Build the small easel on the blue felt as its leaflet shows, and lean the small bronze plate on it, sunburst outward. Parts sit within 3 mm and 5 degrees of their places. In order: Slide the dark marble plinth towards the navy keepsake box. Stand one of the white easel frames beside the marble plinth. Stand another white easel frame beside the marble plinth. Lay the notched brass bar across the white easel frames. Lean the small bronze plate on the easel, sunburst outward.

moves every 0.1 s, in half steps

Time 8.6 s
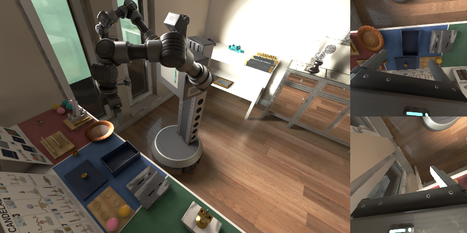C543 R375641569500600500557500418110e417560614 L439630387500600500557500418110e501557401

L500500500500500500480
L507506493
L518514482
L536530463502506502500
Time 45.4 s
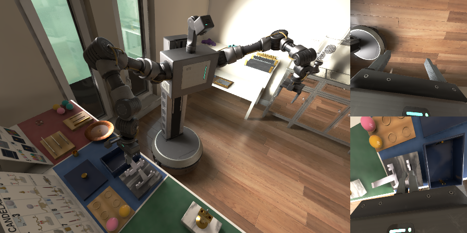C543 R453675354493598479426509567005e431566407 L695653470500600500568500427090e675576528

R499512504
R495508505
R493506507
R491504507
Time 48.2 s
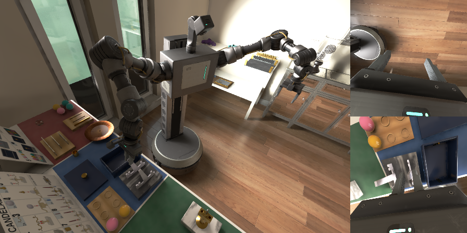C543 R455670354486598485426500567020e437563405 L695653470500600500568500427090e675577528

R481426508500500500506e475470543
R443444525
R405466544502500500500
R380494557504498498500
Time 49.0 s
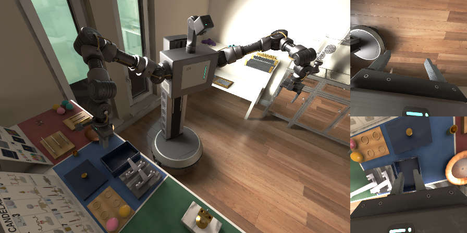C543 R420663371489599487425500566026e410564431 L695653470500600500568500427090e675576527

R384546573508498497500e453520562
R384548573506498497500
R386548573505498495500
R386548575505498495500
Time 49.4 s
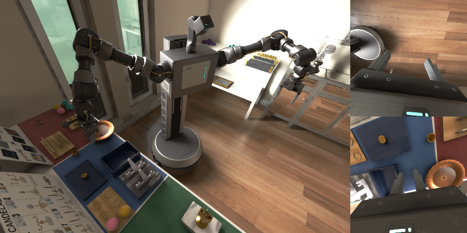C543 R397673385492599492423500564026e402569443 L695653470500600500568500427090e675577528

R389546577506498497500
R391544580506498497500
R394542584505498495500
R399538591505498495500
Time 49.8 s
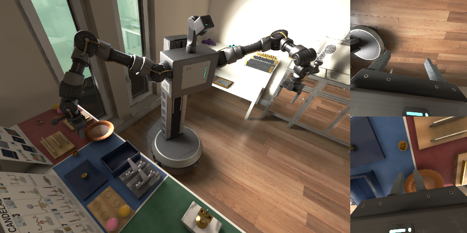C543 R375682401496600495422500563026e397573450 L695653470500600500568500427090e675577528

R402532601505498495500
R413520612506498497500
R426512620506498497500
R442502628504498498500
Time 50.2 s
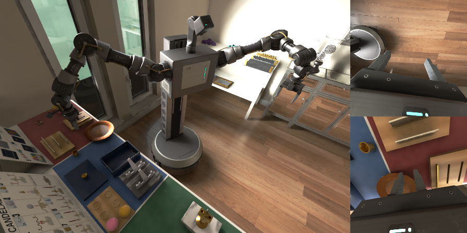C543 R356687422499600499421500562026e394575458 L695653470500600500568500427090e675577528

R458500628
R470514613
R480534581
R487540542
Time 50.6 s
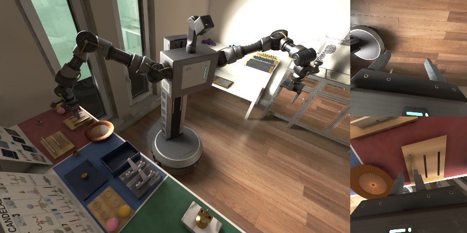C543 R349690444500600499421500561026e392576469 L695653471500600500568500427090e675577528

R494536515
R498520500
R500508500
hold
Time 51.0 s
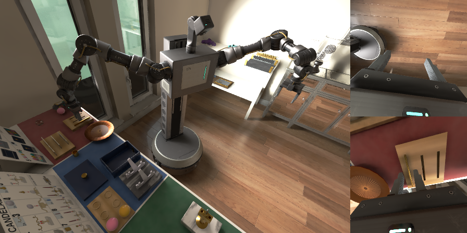C543 R348695446500600500421500561026e390580469 L695653470500600500568500427090e675577528

hold
hold
hold
hold
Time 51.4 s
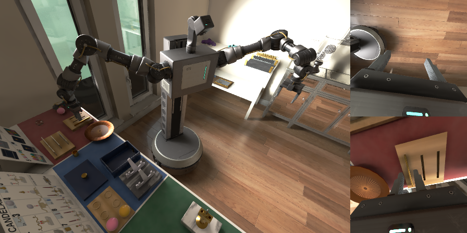C543 R348695446500600500421500561026e390580469 L695653470500600500568500427090e675577528

R500520500
R500538498500500500492
R500544498
R500536498
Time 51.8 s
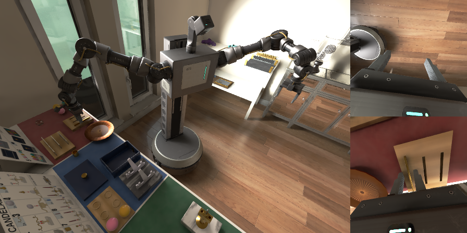C543 R349700446500600500421500561026e389584468 L695653470500600500568500427090e675577528

R500520500
R502506500
hold
R500500502500500500482
